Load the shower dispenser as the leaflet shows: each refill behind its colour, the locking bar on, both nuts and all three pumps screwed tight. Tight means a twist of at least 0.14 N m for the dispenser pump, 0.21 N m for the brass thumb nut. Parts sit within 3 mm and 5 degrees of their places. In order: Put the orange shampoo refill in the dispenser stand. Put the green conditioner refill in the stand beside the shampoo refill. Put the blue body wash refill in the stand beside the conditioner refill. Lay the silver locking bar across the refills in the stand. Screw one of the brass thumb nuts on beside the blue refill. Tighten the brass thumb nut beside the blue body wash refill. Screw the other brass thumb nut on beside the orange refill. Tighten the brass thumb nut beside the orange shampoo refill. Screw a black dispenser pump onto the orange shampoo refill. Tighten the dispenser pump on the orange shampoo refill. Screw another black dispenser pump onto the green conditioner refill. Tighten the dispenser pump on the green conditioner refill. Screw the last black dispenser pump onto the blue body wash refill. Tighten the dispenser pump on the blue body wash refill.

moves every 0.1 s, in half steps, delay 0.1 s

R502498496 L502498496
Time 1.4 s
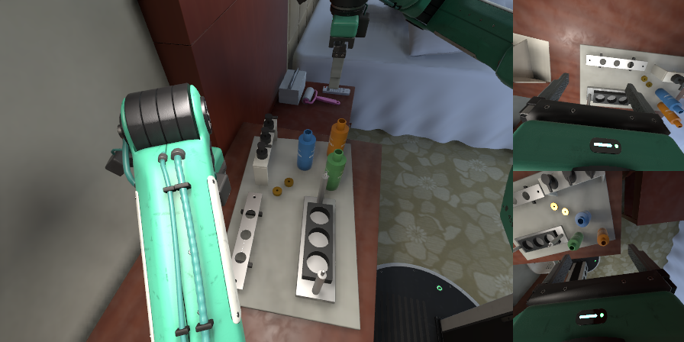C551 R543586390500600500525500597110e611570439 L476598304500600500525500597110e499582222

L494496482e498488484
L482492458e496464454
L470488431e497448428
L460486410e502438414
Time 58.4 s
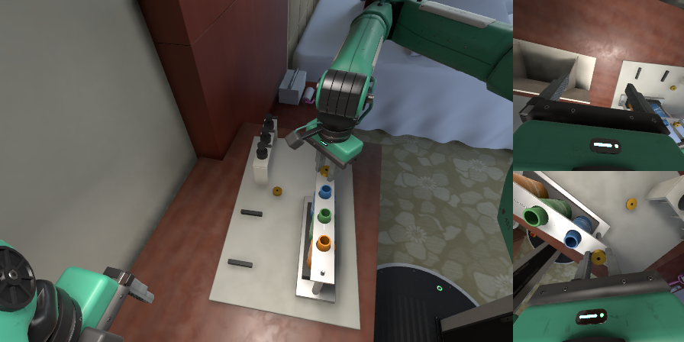C551 R535623345501600499459501591027e578569427 L455592258500600500525500597110e506560183

R501498502500608500500
R503498500500608500500
R503498500500608500500e499496498 Le500502503
R503498500500608500500
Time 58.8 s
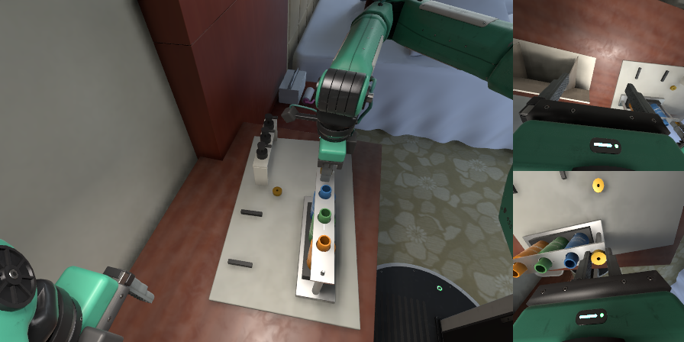C551 R535623345501600499540501592027e579568427 L455592258500600500525500597110e506559183

R502498499500606500500
R502498499502606499500e497498500
R502498499500608500500
R502498499500608500500
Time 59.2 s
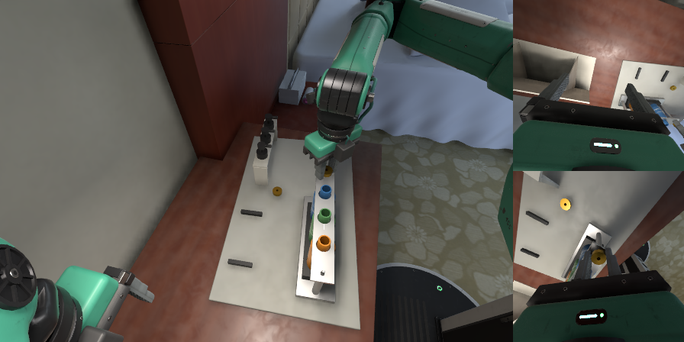C551 R535623345500600499594500533027e579568427 L455592258500600500525500597110e506560183

R502498499500608500500e497500500
R502498499500608500500 Le498502504
R502498499500608500500e499496498 Le500508503
R502498499500608500500
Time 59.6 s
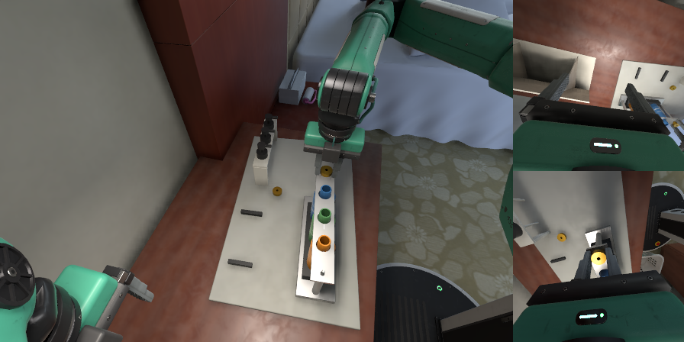C551 R535623345500600499588500453027e579568427 L455592258500600500525500597110e506560183

R500498497500608500500
R499498498500608500500e496494498
R499498498500608500500
R499498498500608500500
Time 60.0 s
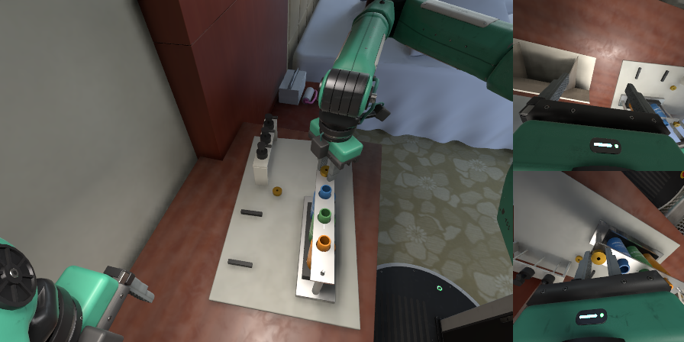C551 R536623345500600500525500403027e579567427 L455592258500600500525500597110e506560183

R499498498500608500500
R500498500500608500500
R500498500500608500500e499494498
R500498500500608500500
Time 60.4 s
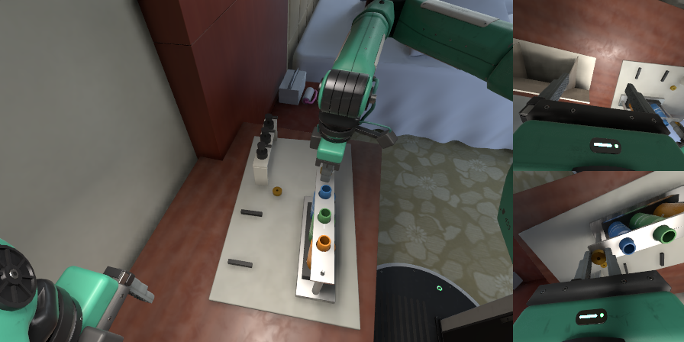C551 R536623345500600500446500416027e578566427 L455592258500600500525500597110e506560183

R500498500500608500500
R500498500500608500500
R500498500502610499500
R500498500502602499500e494496499
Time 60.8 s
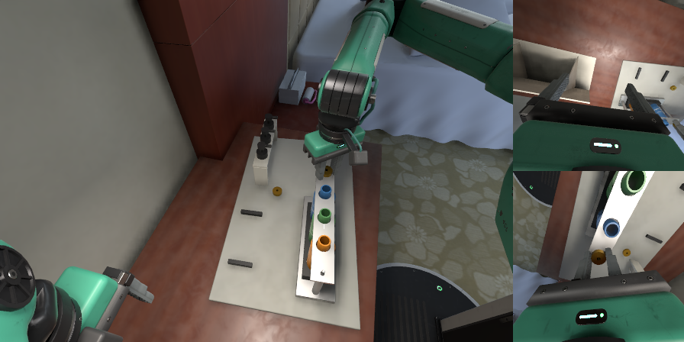C551 R535623344501600500401500483027e578567427 L455592258500600500525500597110e506560183

R500498500500562500500
hold
hold
R501498502500500500500
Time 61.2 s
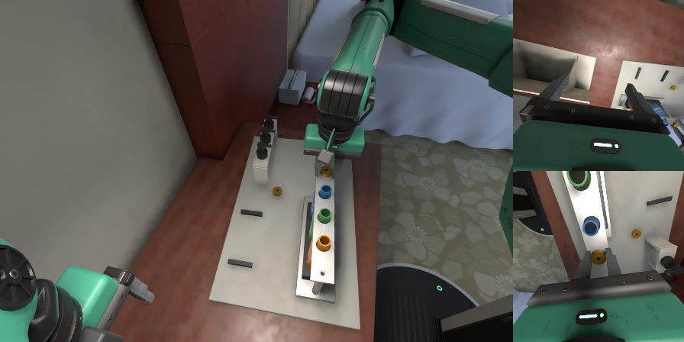C551 R535623344501600500402501521027e578566427 L455592258500600500525500597110e506559183

R501498502500500500510
hold
hold
hold
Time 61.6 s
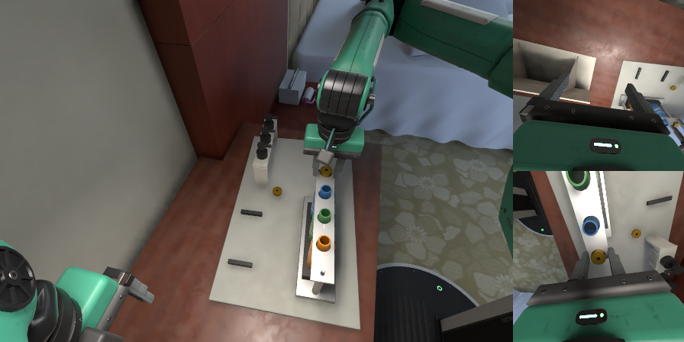C551 R535623345501600500402501521037e578566427 L455592258500600500525500597110e506559183

R503500498500492500500
R503500498500454500500
R502498499500414500500
R503498500500396500500e498498497
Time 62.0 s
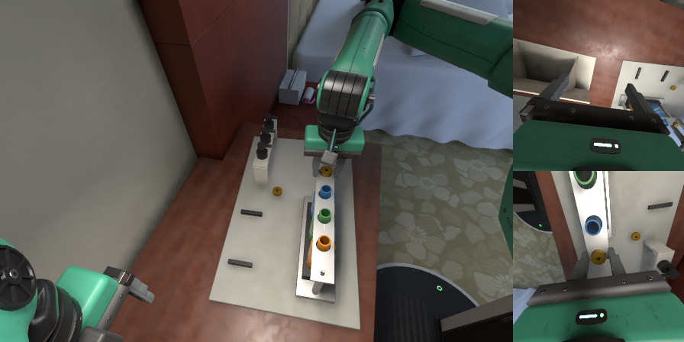C551 R535623344501600500400501497037e578567427 L455592258500600500525500597110e506559183

R503498500500392500500
R502496499500390500500
R500496500498392501500
R503498500498392501500e500500500
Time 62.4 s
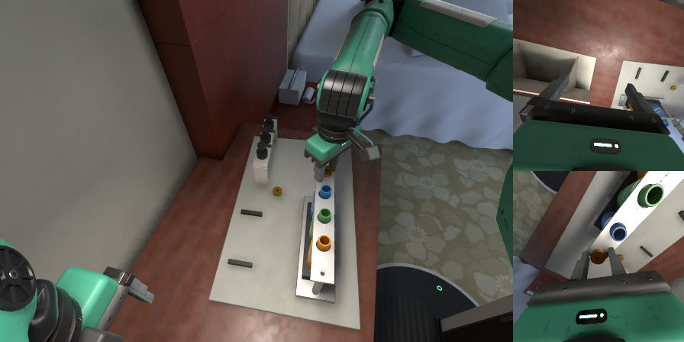C551 R535623344501600500435500424037e578567427 L455592258500600500525500597110e506560183

R503500500500392500500 Le498502504
R503500500500392500500e499498498
R502498499500392500500
R502494499498392501500
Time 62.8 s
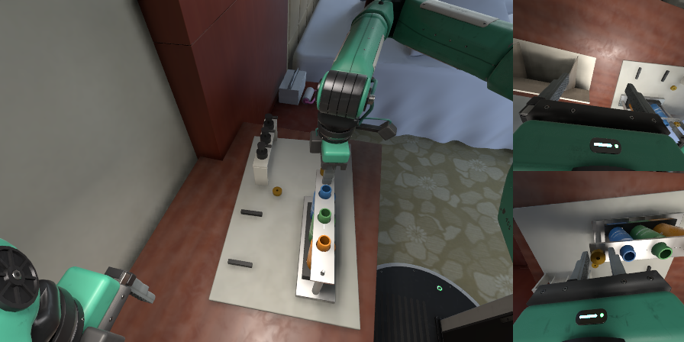C551 R535623345501600500512500401037e578567427 L455592258500600500525500597110e506560183

R503498500498392501500
R503500500500392500500e497502500
R502498499500392500500
R502498499500392500500
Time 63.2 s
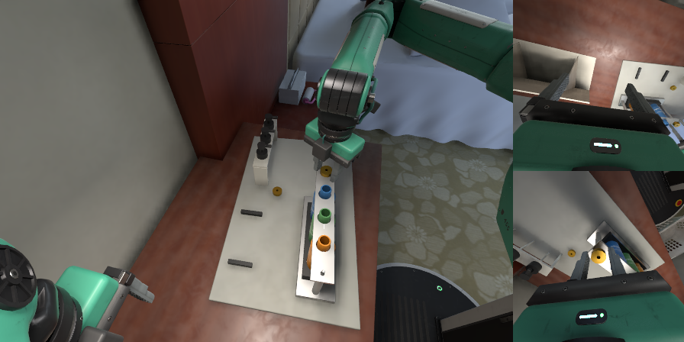C551 R535622345501600500581499442037e578567427 L455591258500600500525500597110e506559183

R503500500500392500500
R500498500498390501500
R503498500500392500500e500498500 Le499502506
R503498500500392500500
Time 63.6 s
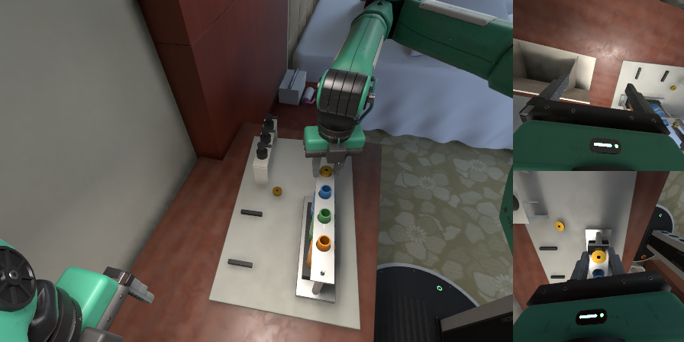C551 R535623345501600499598500521037e578568427 L455592258500600500525500597110e506559183

R502496499500392500500
R502496499500392500500e497502500
R503498500500392500500 Le496510505
R503500500500392500500
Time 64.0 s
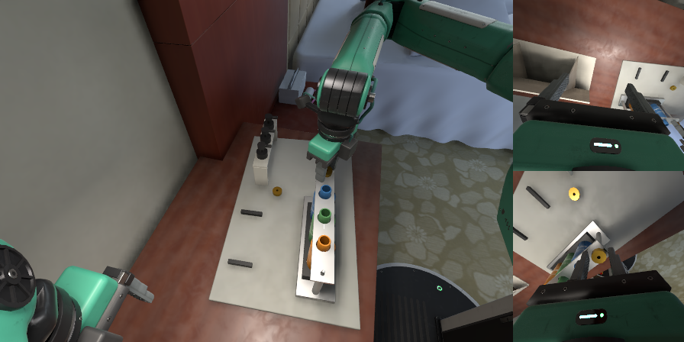C551 R535622345501600500551500586037e578568427 L455592258500600500525500597110e506559183

R503500500500392500500e499502498
R500498500500392500500
R502498499500392500500
R502498499500392500500
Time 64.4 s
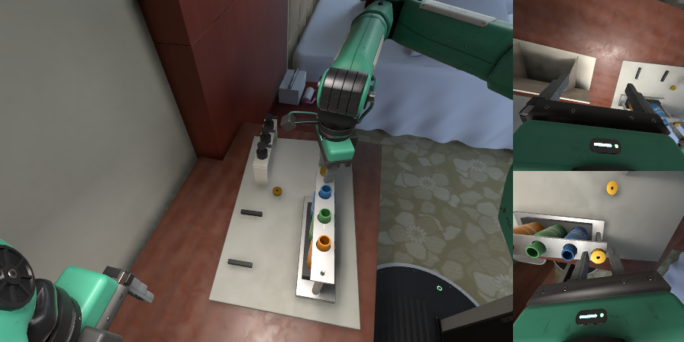C551 R535622345501600500470501596037e578569427 L455592258500600500525500597110e506560183

R503498500500400500500e496498498
R503498500500438500500
R502498499500478500500
hold
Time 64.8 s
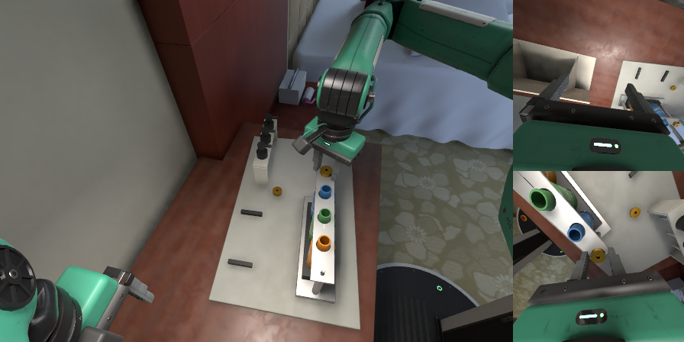C551 R535622345501600500422501563037e578569427 L455592258500600500525500597110e506560183

R503500500500500500463
R503498500
hold
hold
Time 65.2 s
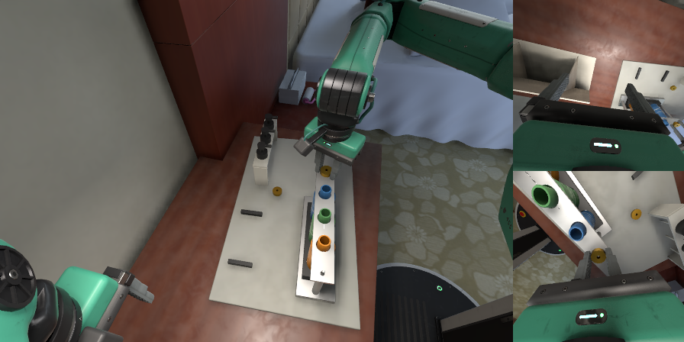C551 R535623345501600500422501563027e578569427 L455592258500600500525500597110e506560183

R500498500501508502500
R500498500501548502500
R500498500500588500500
R500498500500604500500e499496498 Le500502503
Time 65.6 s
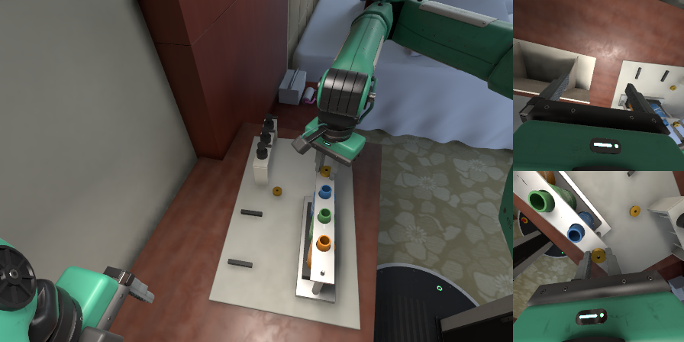C551 R535623345501600500440501580027e578569427 L455592258500600500525500597110e506560183

R500498500501608502500
R500498500500610500500
R500498500500610500500
R500498500503610500500e497494500
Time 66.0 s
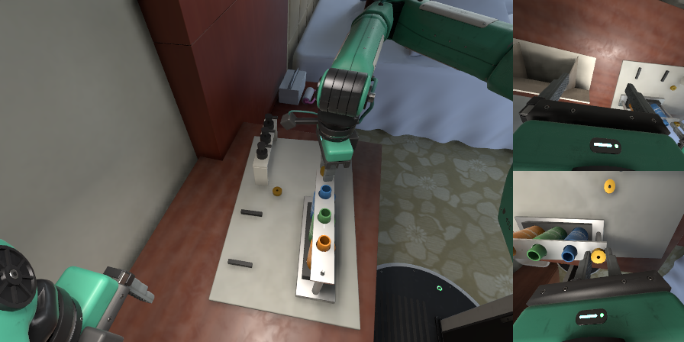C551 R535623345501600499518501598027e578569427 L455592258500600500525500597110e506560183

R500498500502608499500
R500498500500608500500
R500498500501610502500e499494498
R500498500503610500500
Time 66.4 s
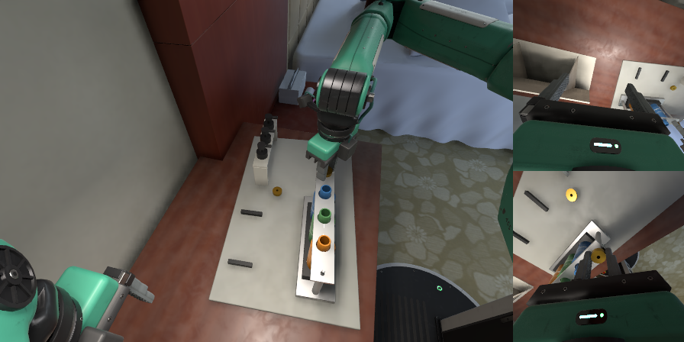C551 R535623345501600499585500553027e578568427 L455592258500600500525500597110e506560183

R500498500500608500500
R500498500500610500500
R500496500501610502500
R500496500501608502500e497494500
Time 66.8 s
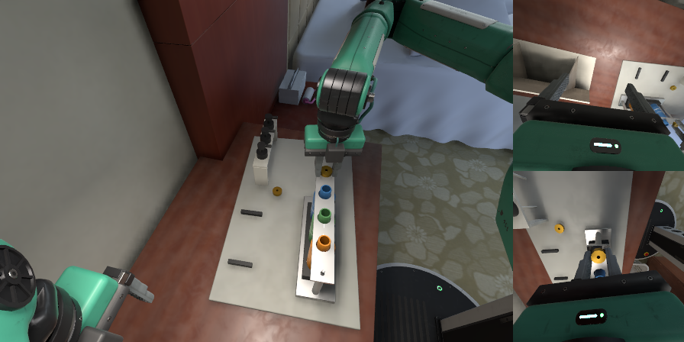C551 R535623345501600499596499473027e578568427 L455592258500600500525500597110e506561183

R500496500500608500500
R500496500500610500500
R500496500502610499500e498496497
R500496500502608499500
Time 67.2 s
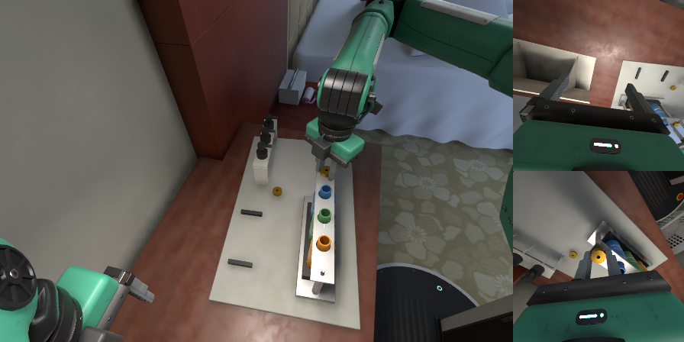C551 R535623345501600499545499411027e578567427 L455592258500600500525500597110e506560183

R500496500501608502500
R500496500501608502500
R500496500501608502500e496494498
R502496499503608500500
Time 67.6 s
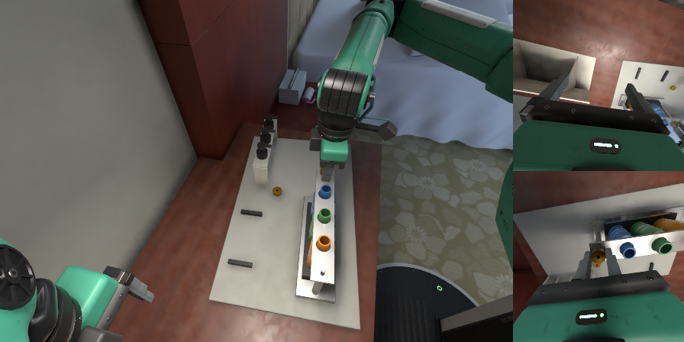C551 R535623345501600499465499406027e578567427 L455592258500600500525500597110e506560183

R502496499502608499500
R502496499500610500500e499494498
R502496499500610500500
R502496499502608499500
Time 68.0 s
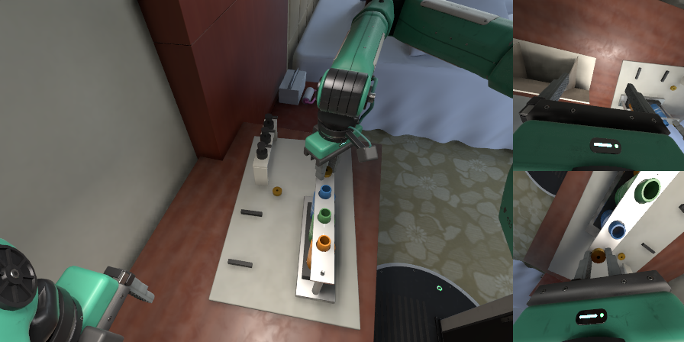C551 R535623345500600499407500464027e578566427 L455592258500600500525500597110e506560183

R502496499502600499500
R502496499500562500500
R500496500500522500500
hold
